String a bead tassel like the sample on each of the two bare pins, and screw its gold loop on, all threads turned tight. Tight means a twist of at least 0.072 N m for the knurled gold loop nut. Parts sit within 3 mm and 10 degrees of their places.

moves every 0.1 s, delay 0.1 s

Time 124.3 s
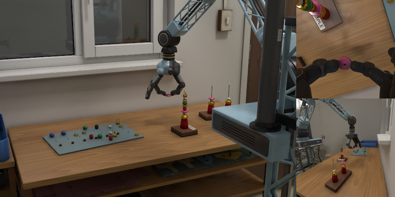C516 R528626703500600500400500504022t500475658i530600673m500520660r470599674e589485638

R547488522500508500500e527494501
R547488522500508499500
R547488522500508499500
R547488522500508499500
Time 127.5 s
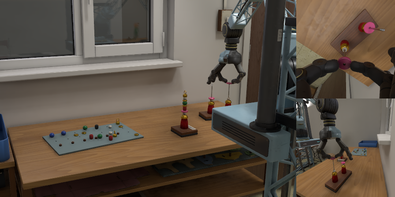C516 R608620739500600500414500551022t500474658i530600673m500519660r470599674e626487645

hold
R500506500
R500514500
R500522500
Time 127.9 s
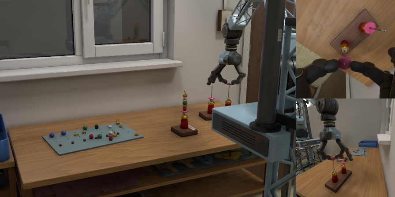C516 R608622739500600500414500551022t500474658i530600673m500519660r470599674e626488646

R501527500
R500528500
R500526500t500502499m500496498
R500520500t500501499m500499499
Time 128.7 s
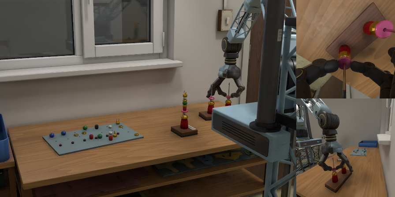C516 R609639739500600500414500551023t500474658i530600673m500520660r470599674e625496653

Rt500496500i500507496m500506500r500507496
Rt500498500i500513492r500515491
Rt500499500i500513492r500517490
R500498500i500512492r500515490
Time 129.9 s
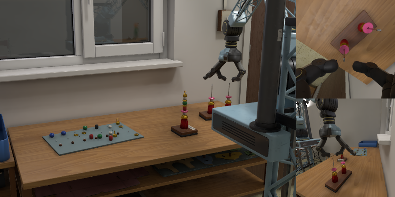C516 R608616739500600501413499550028t500473658i530620661m500524660r470620661e626486644

R472484482499494500500i500503497e494488487
R462489476500492500500i500505496
R456495471500491500500
R453498471500491500500i500505496
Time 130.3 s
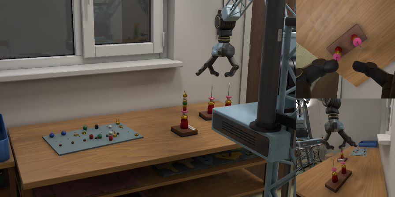C516 R594609730500600501408499540028t500473658i530620661m500524661r470624658e623480637

R454500471499491500500i500504496
R454499470499491500500i500502498
R453499470500491500500
R454500470500491500500
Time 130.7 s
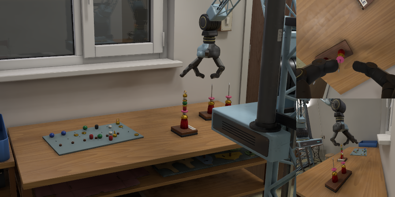C516 R574609717500600500404500527028t500474658i530624657m500524661r470625657e615476632

R454501470500491500500
R454503471500491500500
R454504471499491501500
R454506470499491501500
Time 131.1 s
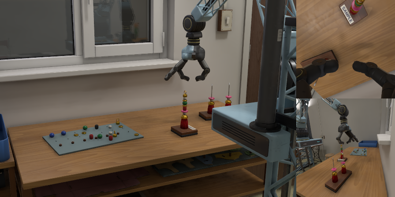C516 R553610704500600501401500513028t500474658i530625657m500524661r470625657e607473628

R455508471500491500500
R455510470500491500500
R455512471500491500500
R456513472500491501500
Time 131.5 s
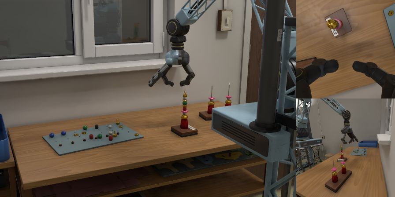C516 R533614692500600500400500500028t500474658i530625657m500524661r470625657e598474627

R456515471500491501500
R456517471500491500500
R456518472500491500500
R457519472500491501500e476514507
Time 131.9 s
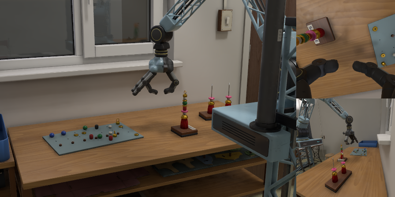C516 R514621679501600501401501486028t500474658i530625657m500524661r470625657e587477627

R457518472500491501500
R457518472500491500500
R457518472500490500500
R457518472500491501500
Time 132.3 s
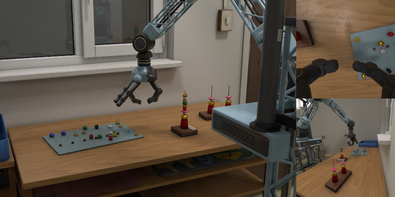C516 R494629667501600500404501472028t500474658i530625657m500524661r470625657e575484630

R457518473500491501500
R457519472500491501500
R457519472500491501500
R459519473500491501500
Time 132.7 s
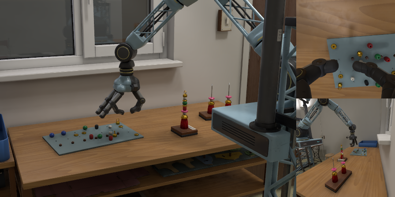C516 R475638655500600500409500459028t500474658i530625657m500524661r470625657e561492630

R463521476500492500500
R470522480500493500500
R482520488500494501500
R492516494500496501500
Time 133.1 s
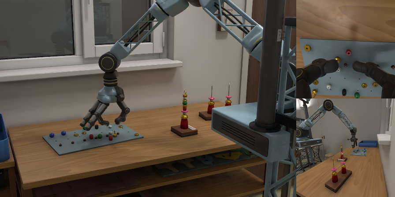C516 R460647646501600500414501448028t500474658i530625657m500524661r470625657e547503629

R498508499
hold
hold
hold
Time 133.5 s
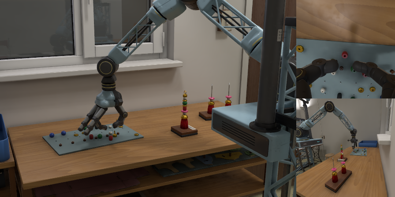C516 R459650645500600500416500446028t500474658i530625657m500524661r470625657e544506629

R500500500
R500505500
R500512500
R500519500
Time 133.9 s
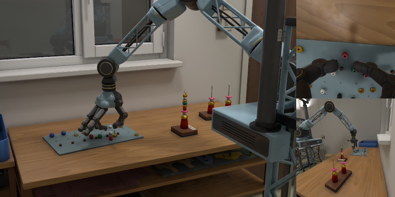C516 R459652645500600500416500446028t500474658i530625657m500524661r470625657e544506629

R500524500
R501524499
R501518499
R500510500
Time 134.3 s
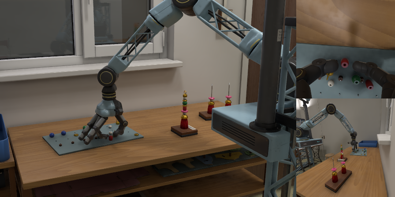C516 R459662645501600500416500446028t500474658i530625657m500524661r470625657e541512631

hold
hold
R501499500
hold
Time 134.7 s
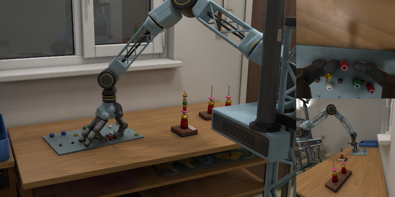C516 R459663645500600500416500446028t500474658i530625657m500524661r470625657e540513631

hold
Rt500501500m500498499
Rt500505500m500494499
hold
Rm500495500
Rt500503500m500495500
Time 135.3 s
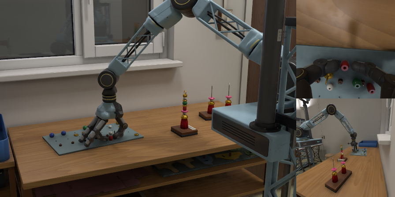C516 R459663645500600500416500446020t500477658i530625657m500520660r470625657e540513631

Rt500503500m500495500
Rt500503500m500495500
Rt500500499m500499499
Rt500501498i500496504m500496497r500498502
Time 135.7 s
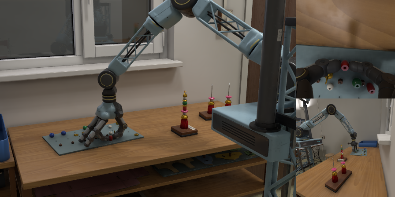C516 R459663645500600500416500446014t500479658i530625657m500516660r470625657e540513631

Rt500503497i500493506m500494496r500493506
Ri500493506r500492507
Rt500505498i500492506m500493497r500492507
Rt500504499i500492506r500492506
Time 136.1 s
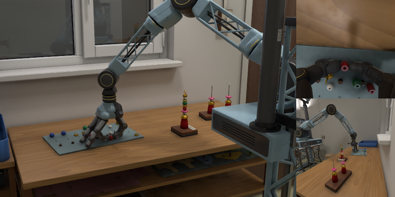C516 R459663645500600500416500446013t500479657i530619662m500515659r470619662e540513631

Ri500492506r500492506
Ri500492505r500492506
Ri500492505r500493505
R501496501i500492505
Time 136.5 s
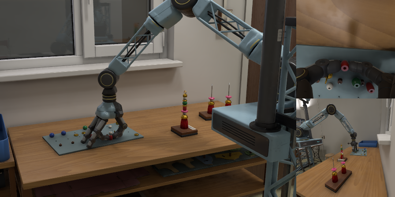C516 R459663645500600500416500446012t500480657i530613667m500515659r470614666e540513631

R501490501i500492505
R501480500i500492505
R502473501500502500500i500493504
R510471507500504500500
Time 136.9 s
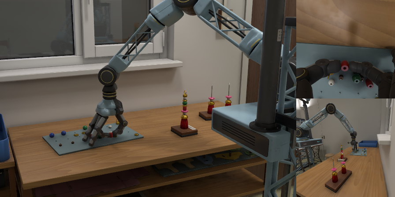C516 R459658645500600500416500446012t500480657i530604672m500515659r470608670e542510630

R520473514500506500500
R530476521500508500500i500497501
R537478526500509499500
R541482529500509499500
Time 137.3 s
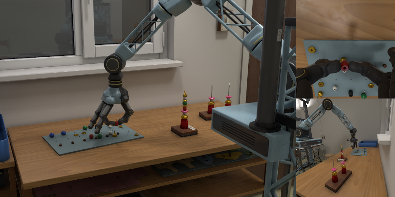C516 R467647651499600500411499454012t500480657i530599675m500515659r470608670e551500630

R542484529500509500500i500497501e533483509
R542485529499509500500e533485508
R542485530499509500500e530485505
R542486530500509499500e529486504
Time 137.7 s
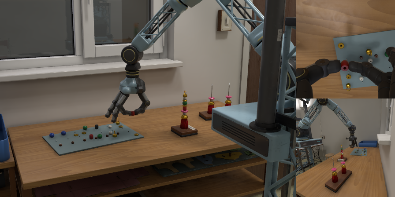C516 R486639663499600500406499467012t500480657i530596676m500515659r470608670e565492632

R542486530500509499500
R542486530500509499500
R542485530500509500500
R542485529500510500500
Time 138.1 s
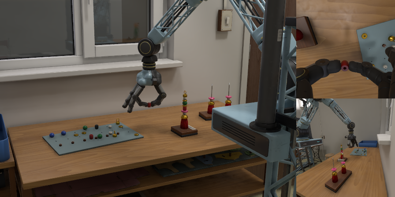C516 R504633676500600500402500480012t500480657i530595676m500515659r470608670e578486634

R542485530500509499500
R541486530500509499500
R542486530500509500500
R543486530500509500500
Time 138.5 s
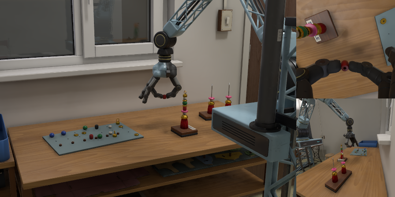C516 R523626689500600500400500494012t500480657i530595676m500515659r470608670e590481633

R542485529500509499500
R541486529500510499500
R542486530500510500500
R543486530500509500500
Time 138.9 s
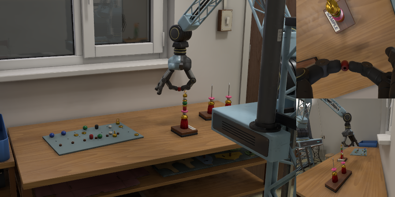C516 R541620702500600500400500509012t500480657i530595676m500515659r470608670e600479633

R542485529500509500500
R541485530500509499500
R543486530500509499500
R542487530500509500500
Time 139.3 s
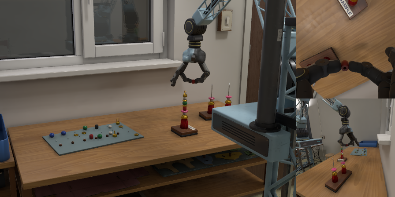C516 R560613715500600500403500523012t500480657i530595676m500515659r470608670e608478634

R541488529500509500500
R537491526500508500500
R531495521500507499500
R521501515500505499500
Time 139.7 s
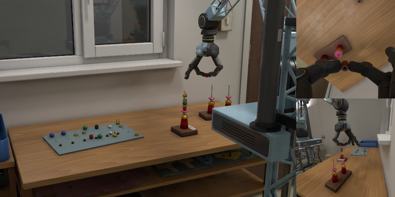C516 R578608727499600500407500536012t500480657i530595676m500515659r470608670e615479636

R512506508500503500500
R506505504
hold
R500500499501500499500
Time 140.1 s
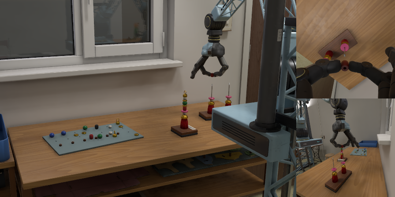C516 R584610731499600499409500541012t500480657i530595676m500515659r470608670e617481639

hold
R500500500
hold
hold
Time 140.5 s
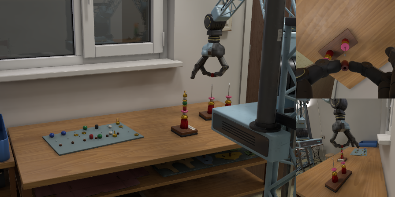C516 R585610731500600500409500541012t500480657i530595676m500515659r470608670e617481638

R499506500
R500513501
R500517501
R500516500
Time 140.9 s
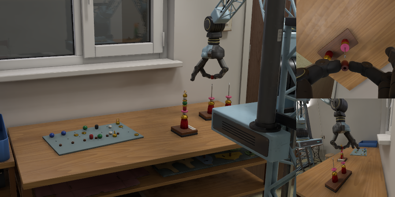C516 R585613732500600500409500541012t500480657i530595676m500515659r470608670e617482640

R500512499
R500508500
R500506501
R500505501
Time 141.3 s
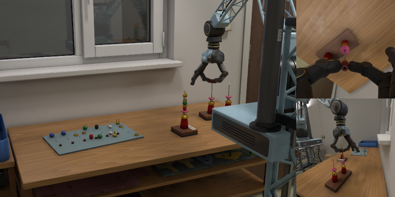C516 R585618732500600500409500541012t500480657i530595676m500515659r470608670e616484642

R500505500
R500504499
hold
hold
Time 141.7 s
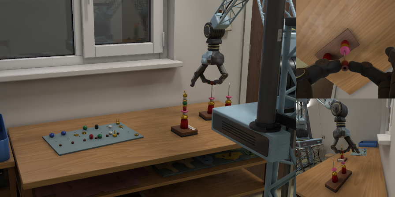C516 R584620732500600500409500541012t500480657i530595676m500515659r470608670e616485643

R500500500
hold
R500501500
R500506500
R500512500
R500519500
R500524500
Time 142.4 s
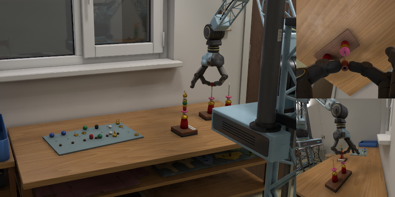C516 R584623732500600500409500541012t500480657i530595676m500515659r470608670e616486644

R500526500
R500524500t500503499m500495498
R500518499t500501500m500498500
R500512499t500499500m500501500
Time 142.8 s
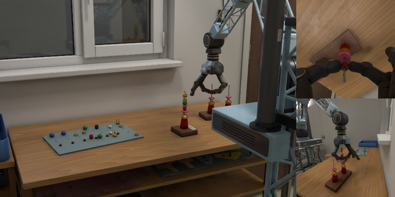C516 R584634732500600500409500540012t500480657i530595676m500515659r470608670e615491649

R500506500
Rm500501499
Rt500499499
Rt500496500m500503500
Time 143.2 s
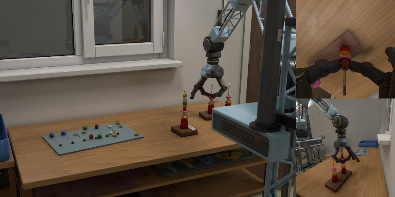C516 R584637732500600500409500540015t500478658i530595676m500517660r470608670e615493650

Rt500495500m500504500
Rt500496500i500504498m500504500r500502499
Rt500499500i500515492m500503500r500509493
R500496500i500520488r500512491
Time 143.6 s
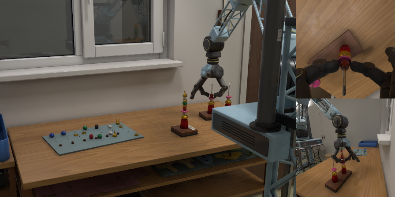C516 R584637732500600500409500540023t500474657i530595676m500520659r470609670e615492650

R500488500t500501501i500519488
R500477500i500515489
R500465500r500505496
R500460500t500499500i500507495m500503500r500505495
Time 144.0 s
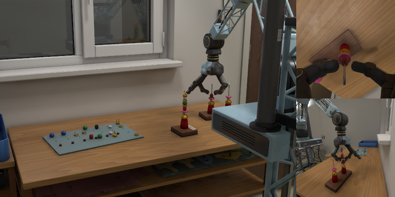C516 R584632732500600500409500541024t500475658i530618663m500522660r470619662e615490648

R500461499e507485485
R496468497499501500500r500504496e504488487
R487478493499503500500t500499500r500503497
R476487487500504500500r500503497
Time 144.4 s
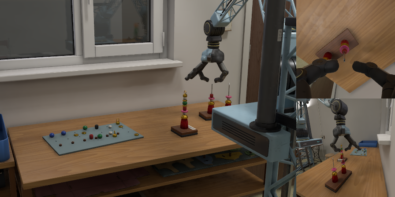C516 R584616731500600500409500541027t500474658i530624657m500524660r470620661e617483641

R465497480500505500500
R458503476500507500500r500503497
R453507474499507500500r500503497
R452510473499507500500r500503497
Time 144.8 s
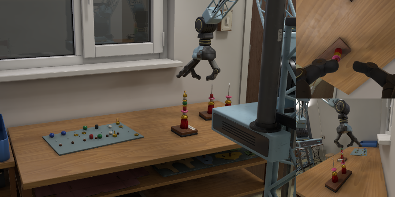C516 R570613724500600501413500549028t500474658i530624657m500525660r470618663e609480636

R453511473500507500500
R454511473500506500500
R454511473500506500500
R453512474500507501500r500506495
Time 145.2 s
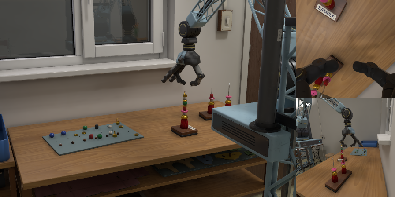C516 R549618712500600500418500557028t500474658i530624657m500525660r470616665e598479634

R453511473500507501500
R454511473500507500500
R453511473500507500500r500505496
R453511474500507500500r500505496
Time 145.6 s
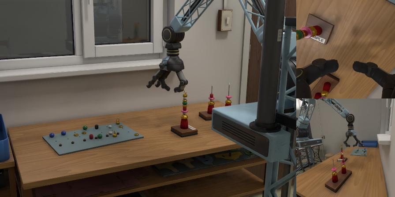C516 R528623700500600500425500566028t500474658i530624657m500525660r470618663e585481631

R453511473500506500500r500505496
R453511473500506501500r500504496
R453511474500507501500
R454511474500507500500
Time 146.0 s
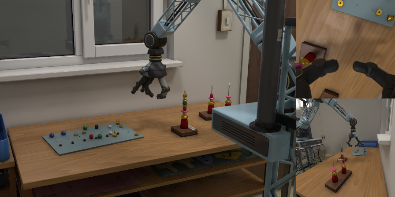C516 R507628689500600500432500573028t500474658i530624657m500525660r470623659e572485628

R454511473500507500500
R454510473500507501500
R454511473500506501500e472514493
R453511473500506500500
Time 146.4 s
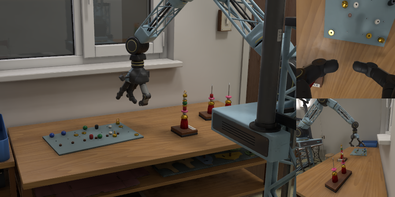C516 R487633677500600500441500581028t500474658i530624657m500525660r470624657e558490624

R453512473500507500500
R453511473500507501500
R454511474500507501500
R455511474500507500500
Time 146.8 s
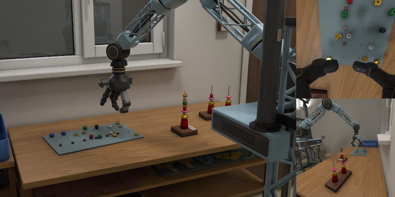C516 R466638666500600500450500586028t500474658i530624657m500525660r470624657e544498620

R454512473501506500500
R456513475501506501500
R462515478500506501500
R471517484500505501500
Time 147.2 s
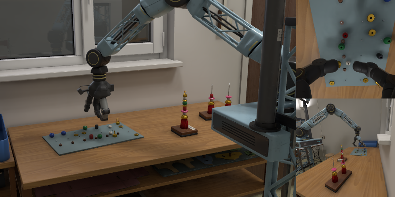C516 R445643654501600500459500591028t500474658i530624657m500525660r470624657e530508613

R483517490500503501500
R493513496500502501500
hold
R500501500
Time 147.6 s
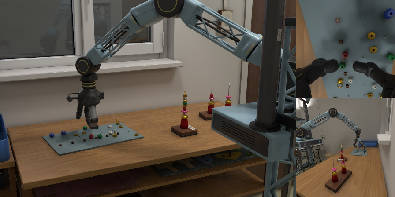C516 R437650650500600500464500593028t500474658i530624657m500525660r470624657e523516611

hold
R501500500
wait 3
R501499500
hold
